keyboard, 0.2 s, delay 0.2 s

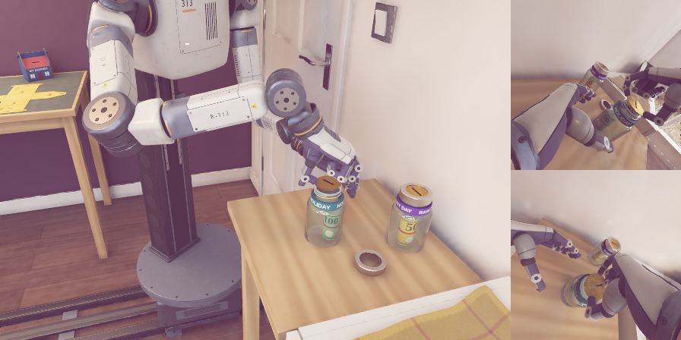R 149 419 666, -4 100 0, 100 4 1, 30, tips 15 16 110, 16 77 109, 6 45 65, -10 42 57, -21 42 52. L 165 468 744, -19 31 -93, -98 0 20, 96, tips 15 10 123, 21 -104 124, 4 -104 125, -13 -105 122, -28 -103 103. Camera 557, 0 50 87, 100 0 0

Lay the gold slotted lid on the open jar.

R> f3 s1 x15
